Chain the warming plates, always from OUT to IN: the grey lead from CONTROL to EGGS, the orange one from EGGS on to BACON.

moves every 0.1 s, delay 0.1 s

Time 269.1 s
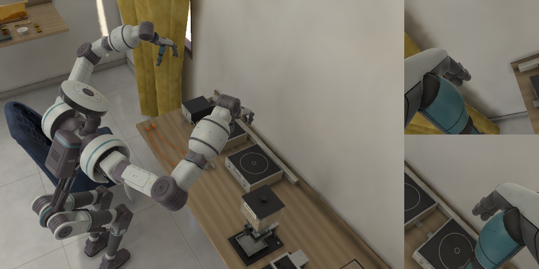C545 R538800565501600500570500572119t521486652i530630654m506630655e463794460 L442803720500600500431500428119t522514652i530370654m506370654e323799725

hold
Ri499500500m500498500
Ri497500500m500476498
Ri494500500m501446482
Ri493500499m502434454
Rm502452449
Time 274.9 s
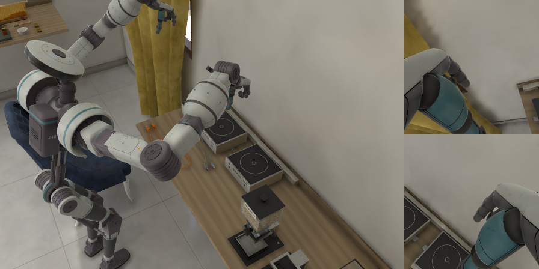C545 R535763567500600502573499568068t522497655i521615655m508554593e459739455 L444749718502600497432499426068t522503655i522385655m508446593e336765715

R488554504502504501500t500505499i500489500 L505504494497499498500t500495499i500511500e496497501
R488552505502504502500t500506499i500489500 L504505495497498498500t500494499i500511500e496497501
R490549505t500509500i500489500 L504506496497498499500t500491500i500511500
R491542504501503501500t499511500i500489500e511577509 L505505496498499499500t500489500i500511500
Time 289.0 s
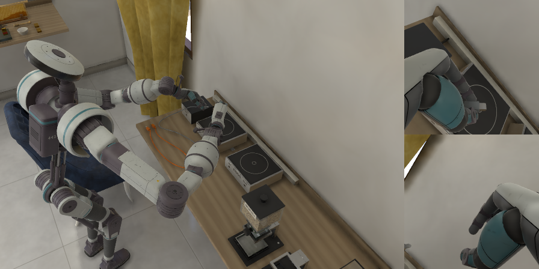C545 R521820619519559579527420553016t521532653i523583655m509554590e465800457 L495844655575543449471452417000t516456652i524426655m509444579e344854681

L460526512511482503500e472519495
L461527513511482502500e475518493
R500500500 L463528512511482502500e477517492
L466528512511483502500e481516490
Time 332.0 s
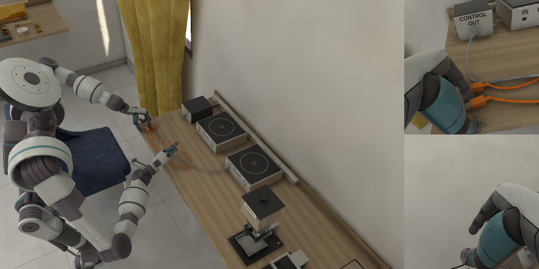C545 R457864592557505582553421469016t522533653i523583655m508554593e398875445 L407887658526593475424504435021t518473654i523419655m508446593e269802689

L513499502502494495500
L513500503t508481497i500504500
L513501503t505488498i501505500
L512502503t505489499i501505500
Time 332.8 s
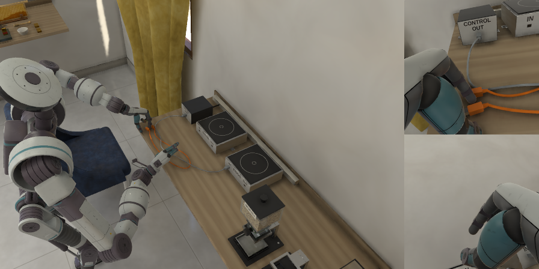C545 R457864592557506582553422468016t522533653i523583655m508554593e398875445 L409886658531593478428508431027t514483654i524426655m508446593e269806688

Lt507486499i501505500
Li501506500
Lt507485499i500503500
Lt508479498i501506498m500500498
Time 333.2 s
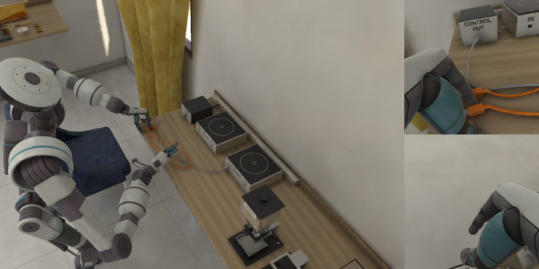C545 R457864592557506582553422469016t522533653i523583655m508554593e398875445 L409886658531593479428508431024t514483654i525433656m508446593e268807688

Lt508470496i502512495m500501496
Lt509462493i504518491
Lt509462492i503515492m500500496
Li501508495m500500496
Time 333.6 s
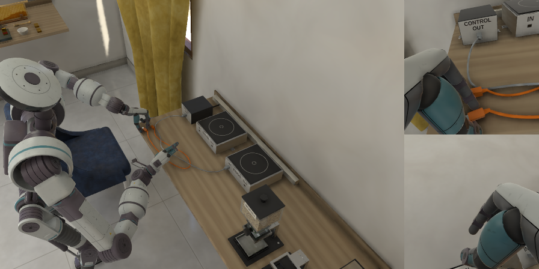C545 R457864592557506582553422469016t522533653i523583655m508554593e398875445 L409887658531593478428508431015t514481654i527445650m508446590e268807688

Li500502499m500500496
L507502504m500500496
Lm500500496
Lm500500496
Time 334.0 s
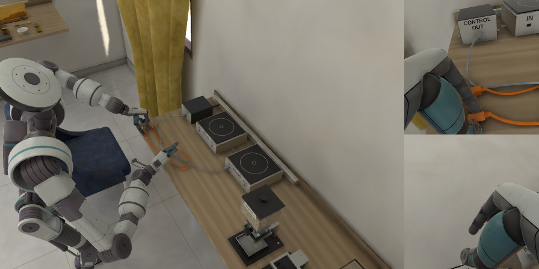C545 R457864592557505582553422468016t522533653i523583655m508554593e398875445 L409887657531593478428507431010t514478654i528450648m508446585e268807688

Lm500500496
Lm500499497
hold
Lm500498499
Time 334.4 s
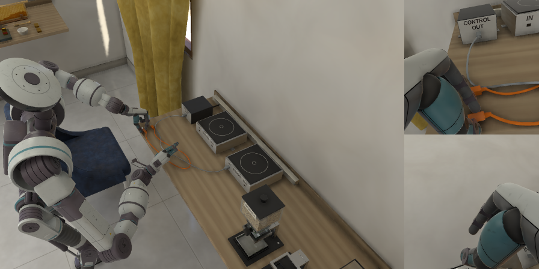C545 R457864592557505582553422468016t522533653i523583655m508554593e398875445 L409887657531593478428507431010t514478654i528449648m509446580e268807688

hold
hold
hold
hold
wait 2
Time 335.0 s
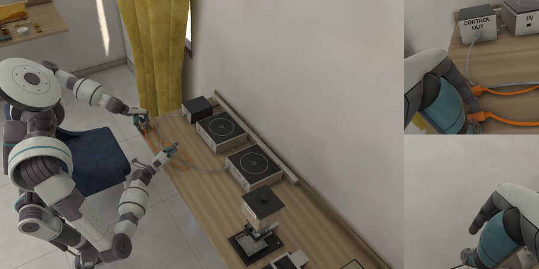C545 R457864592557505582553422469016t522533653i523583655m508554593e398875445 L409887657531593478428507431011t514478654i528449648m508444579e268807688

hold
hold
hold
hold
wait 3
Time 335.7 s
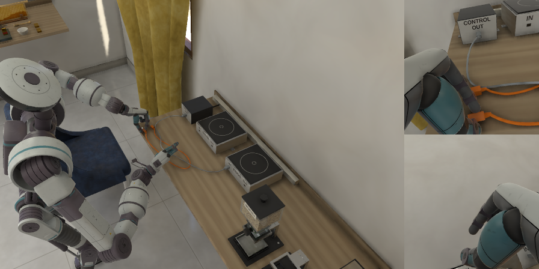C545 R457864592557505582553422468016t522533653i523583655m508554593e398875445 L409887657531593478428507431011t514478654i528449648m508444579e268807688

Lt509468494i500502499
L507501504501499499500t508474496i498493502m500501504
L506501503500499500500t508483499i497479506m500502509
L505501503499498500500t507487499i496475506m500501509
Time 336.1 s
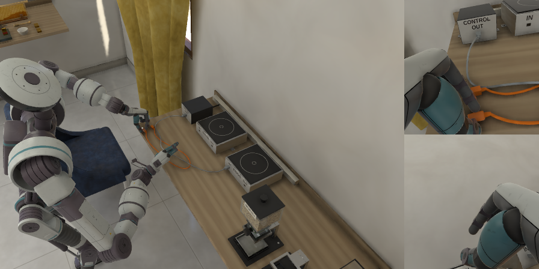C545 R457864592557506582553422469016t522533653i523583655m508554593e398875445 L409887657530593478428507431013t514478654i527446649m508445581e268807688

L504500501498498501500t508485499i496477504m500500508
L503499500498499501500t510482499m500500503
L502498499498499501500t511480498i499494501m500500503
L502499500499499501500t512478497m500500502
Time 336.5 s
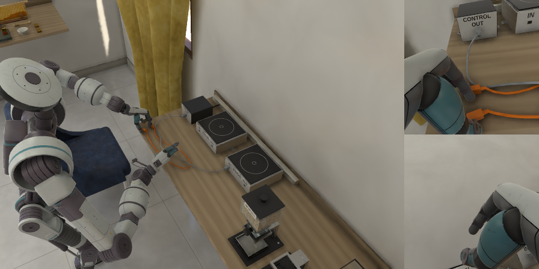C545 R457864592557506582553422469016t522533653i523583655m508554593e398875445 L409887657527593475428503431025t516478654i523420654m509445590e269806688

Lt511476496m500500502
Lt511475496
L504499501t511474495m500500501
Lt512473494
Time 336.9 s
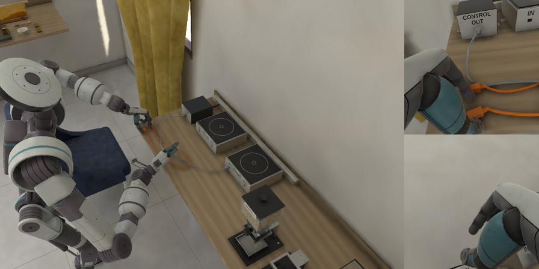C545 R457864592557506582553422469016t522533653i523583655m508554593e398875445 L408887657526593474428501430022t518474654i523418655m509446592e269806688

Lt512472494
L501501500t502492498
L495500498t494511503
L492497497t492516504
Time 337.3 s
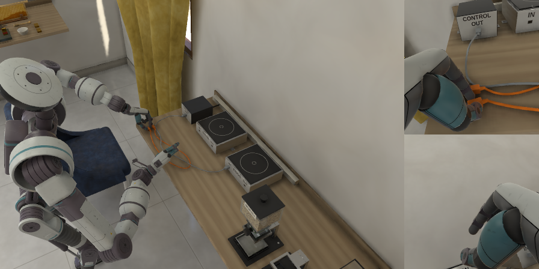C545 R458864592557506582554422469016t522533653i523583655m508554593e398875445 L409886657527593475429502430001t527454651i523418655m509446593e269806689

L492496498
L495493500
L498493502
L500492503
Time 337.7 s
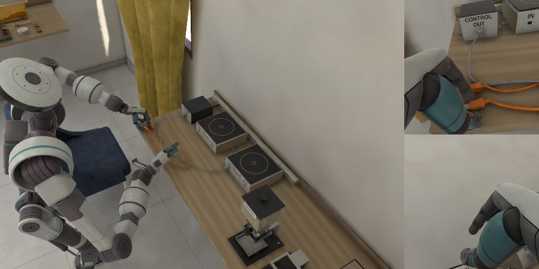C545 R457864592557506582554422469016t522533653i523583655m508554593e398875445 L406884657527593475429502430013t521465653i523418655m509446593e268801689

L501494504
L501496503
hold
hold
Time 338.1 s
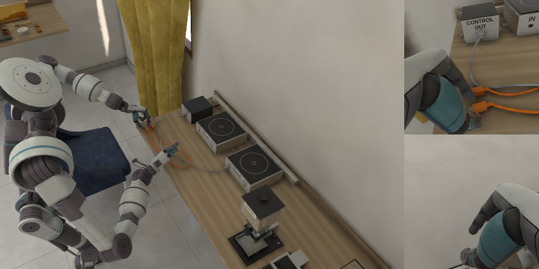C545 R457864592557506582554422469016t522533653i523583655m508554593e398875445 L406882658527593475429502430013t521465653i523418655m509446593e268799690

hold
L502503500500502500500
L504507500500505500500
L505510500500506500500
L505510500500505500500
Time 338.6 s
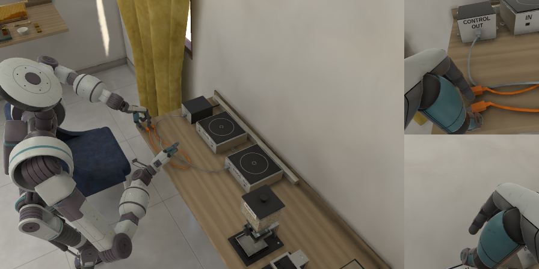C545 R457864592557506582554422469016t522533653i523583655m508554593e398875445 L408885658526593474425502434013t521465653i523418655m509446593e269801689

L503508499
L502505499t500497500i500503500
Lt500494500i500506500
L500501499t500494500
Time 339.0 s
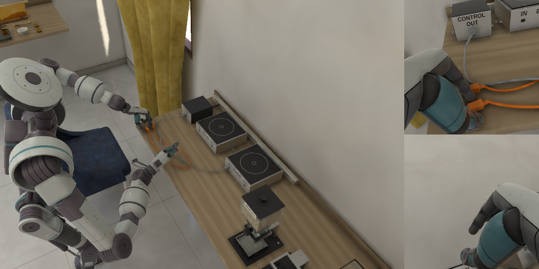C545 R457864592557506582554422469016t522533653i523583655m508554593e398875445 L409887657525593473424502435011t521464653i523420655m509446593e269804689

Lt500494500i501506500
L500501500t500495500i501506500
Lt500495500i501506500
Lt499498499i500502499
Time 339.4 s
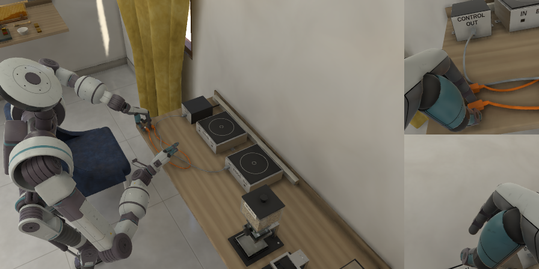C545 R457864592557506582554422469016t522533653i523583655m508554593e398875445 L408887657525593473424502435002t522459654i524427656m509446593e269804689

Lt500490497i501510497m500500498
Lt501482493i503518493m500501496
Lt502476491i504523491
Lt502480493i504520492m500500496
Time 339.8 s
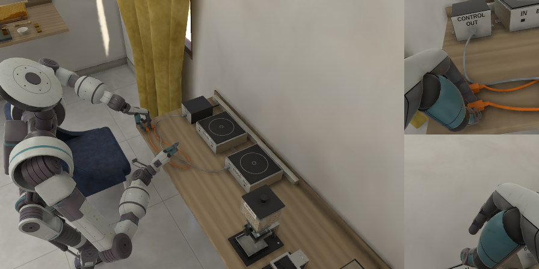C545 R457864592557506582554422469016t522533653i523583655m508554593e398875445 L409887657525593473424501435000t521456653i524428655m509446589e269804689

Lt501488496i502513495m500500496
R498500501500499499500 L501497499500501500500t501491498i501510497m500500496
R496500502499498498500 L503490498500503502500m500500496
R491499503498497497500 L509481494500507505500m500500496
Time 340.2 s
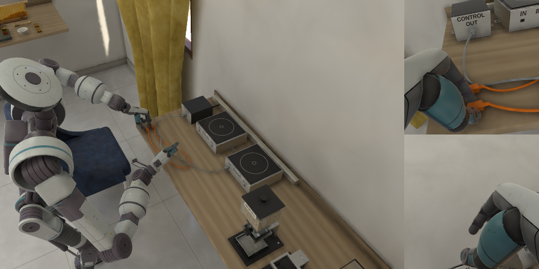C545 R457864593556505583553421469016t522533653i523583655m508554593e398875445 L409887657524593473423501436000t521457653i524428655m509446585e269804689

R484499504497496495500 L516472489499511507500t502489497i502512496m500500496
R479499504497494493500 L523470481499514509500m500500496
R478499504497493492500 L528471476499516509500t502487496i502514495m500499497
R479498504497493492500 L532476470499516509500t503484495i503516494
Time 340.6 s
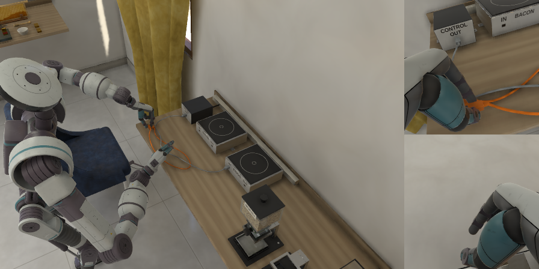C545 R450863594551504586548416475016t522533653i523583655m508554593e399874444 L415876651510595469415492449000t521457653i524428655m509446580e275807690

R479498504497493493500 L535479468500515509500t502487496i502514495m500498499
R482497505497494493500 L536482466500515509500t503484495i503516494m500499499
R484498506497494493500 L537483466500514508500t502490497i502510497
R487499509497493493500 L536483466500514508500
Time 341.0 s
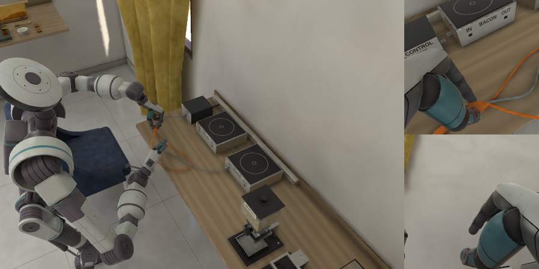C545 R440863597544503590541410484016t522533653i523583655m508554593e402871441 L429867637490594468407480470000t521457653i525428655m509444579e303827686

R491499512496493493500 L536483466500514509500i501510497
R495499514497494494500 L532484469500513508500e563508486
R499500513498495495500 L525486476500510506500
R500501509498496497500 L515490486500507504500
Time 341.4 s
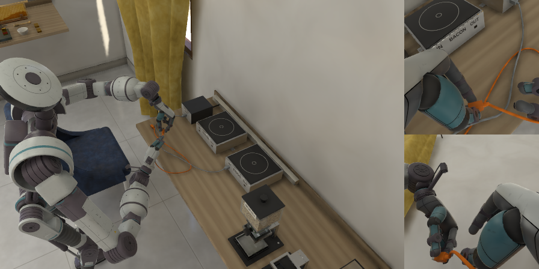C545 R438863601538504593534407490016t522533653i523583655m508554593e405869443 L441862626475592471406470485000t521457653i524428655m509444578e323831681

R500499505 L506495494
hold
hold
hold
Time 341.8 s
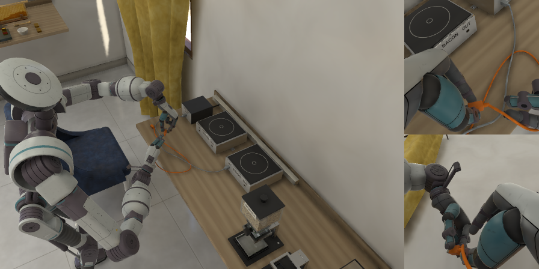C545 R437863603535504593533406492016t522533653i523583655m508554593e407868444 L443860624472592472406468490000t521457653i524428655m509444578e332831679

hold
hold
hold
hold
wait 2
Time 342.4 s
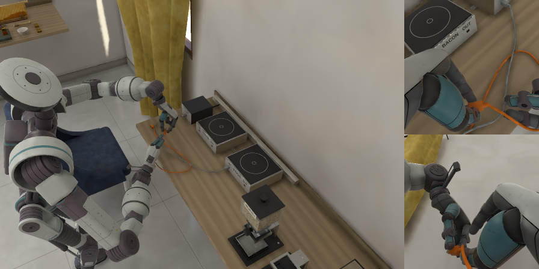C545 R438863603535504593533406492016t522533653i523583655m508554593e407868444 L443860624472592472406468489000t521457653i524428655m509444578e331831679

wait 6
Lt504491497
hold
hold
hold
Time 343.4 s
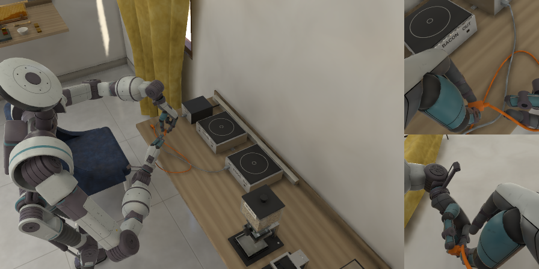C545 R438863603535504593533406492016t522533653i523583655m508554593e407868444 L443860624472592472406468489001t522457653i524428655m509444578e331831679

hold
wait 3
Rt500500501
hold
Rt499501500
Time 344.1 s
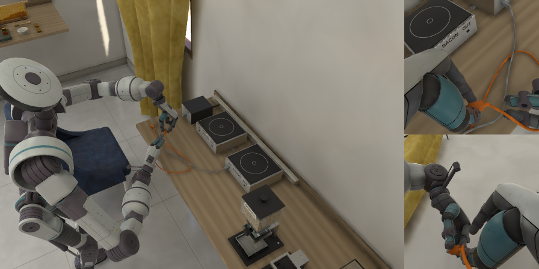C545 R438863603535504593533406492016t522532654i523583655m508554593e407868444 L443860624472592472406468489001t522457653i524428655m509444578e331831679

hold
hold
hold
Rt501499500
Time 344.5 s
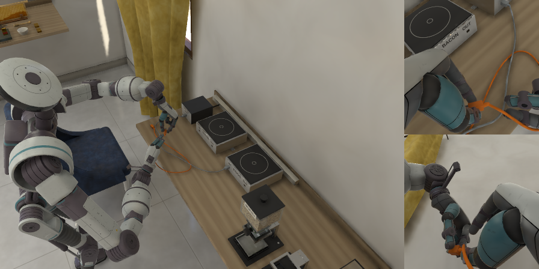C545 R438863603535504593533406492015t521534653i523583655m508554593e407868444 L443860624472592472406468489001t522457653i524428655m509444578e331831679

hold
R500501503501501499500
R499504511503504498500
R499506520505506497500
R502505525507507497500
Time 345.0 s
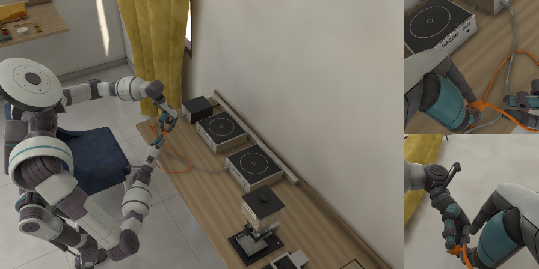C545 R438863605538501592531406488016t521533653i523583655m508554593e406871450 L443860623472592472406468489001t522457653i524428655m509444578e331831679

R506502524506507498500
R508501519
R508501513501502500500
R508500508 Lt502491498i502511496
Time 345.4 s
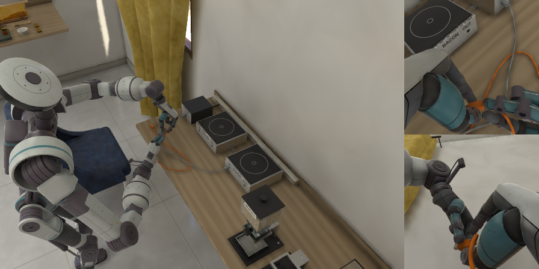C545 R440864614545494589527406480016t522533653i523583655m508554593e404875461 L443860624472592472406468489001t522457653i524428655m509444578e331831679

R506501506t500503500i500497500
R504500504t500505500i501494500
Rt500505500
Rt500505500i501494500
